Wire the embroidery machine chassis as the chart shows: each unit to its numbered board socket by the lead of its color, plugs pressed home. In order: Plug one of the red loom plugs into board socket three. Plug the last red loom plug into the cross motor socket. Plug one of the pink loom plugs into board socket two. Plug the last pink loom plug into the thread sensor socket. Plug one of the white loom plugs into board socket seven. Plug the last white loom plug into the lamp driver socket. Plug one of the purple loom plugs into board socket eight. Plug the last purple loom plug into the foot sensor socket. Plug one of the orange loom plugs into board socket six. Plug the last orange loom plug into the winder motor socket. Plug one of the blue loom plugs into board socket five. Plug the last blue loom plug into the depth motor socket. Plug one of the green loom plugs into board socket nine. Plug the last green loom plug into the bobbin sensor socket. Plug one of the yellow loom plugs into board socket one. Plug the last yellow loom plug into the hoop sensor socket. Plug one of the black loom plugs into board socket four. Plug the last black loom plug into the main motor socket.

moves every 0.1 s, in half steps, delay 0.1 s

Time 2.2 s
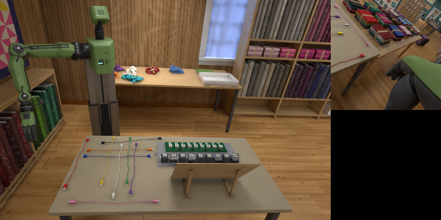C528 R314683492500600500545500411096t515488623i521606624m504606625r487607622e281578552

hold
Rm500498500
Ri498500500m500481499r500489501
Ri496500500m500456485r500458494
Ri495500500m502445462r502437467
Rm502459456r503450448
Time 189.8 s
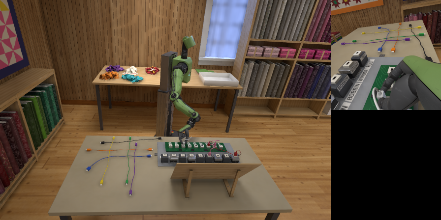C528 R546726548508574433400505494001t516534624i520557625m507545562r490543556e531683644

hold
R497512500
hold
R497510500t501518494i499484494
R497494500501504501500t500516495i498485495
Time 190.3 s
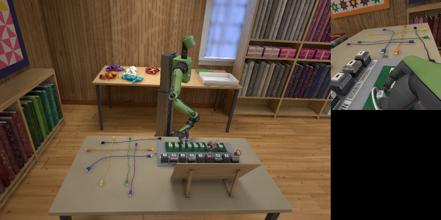C528 R546726548509573433401503490002t516534624i520557625m507545562r490543556e529683645

R500478500500506500500t500515495i498486495
R501464499499506501500t502514496i500486495
R501460501500504503500t503513496
R500472503i502487495
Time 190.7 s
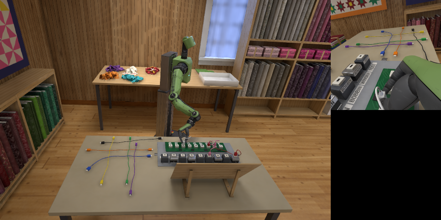C528 R546722548506574432400502493002t514534624i516558626m507544562r490543556e529682644

hold
Rt502513497
Rt502512497i502488496
hold
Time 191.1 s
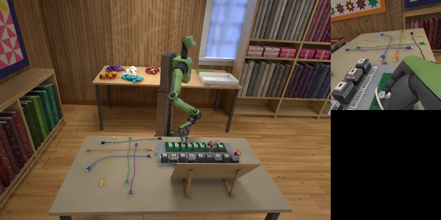C528 R546718548505574433400501494002t514534624i516557626m507544562r490543556e529680643

hold
R500500503
hold
hold
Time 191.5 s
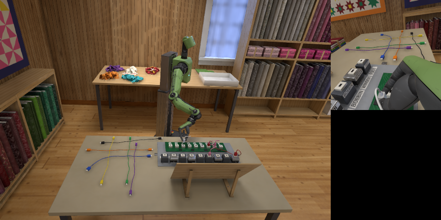C528 R546718548504574433400501494002t514534625i516558626m507544562r490543556e529680643

hold
hold
hold
R496510501
R492520500
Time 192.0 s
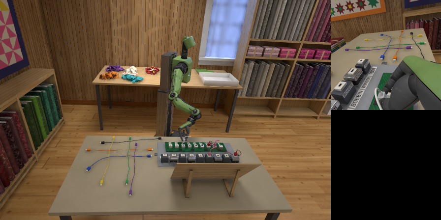C528 R546718548504574433400501494002t514534625i516557626m507544562r490543556e529681643

R493524498
R497520500499498499500
hold
R500502500
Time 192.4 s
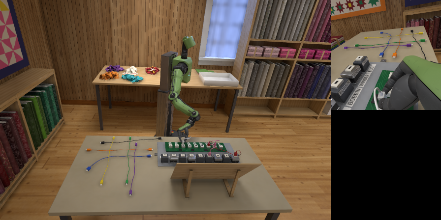C528 R545723548505574432400501494002t514534625i516558626m507544562r490543556e528682644

hold
hold
R500504497497504494500t503514495i503486495
R500508494496506490500t503518494i503483493
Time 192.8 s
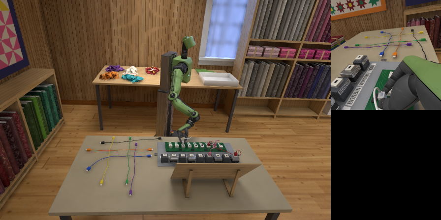C528 R545723548506573432400502494002t514534625i516557626m507544562r490543556e528682644

R502510496497504491500i503482493
R501508499t503518494
R503508506
R504508507
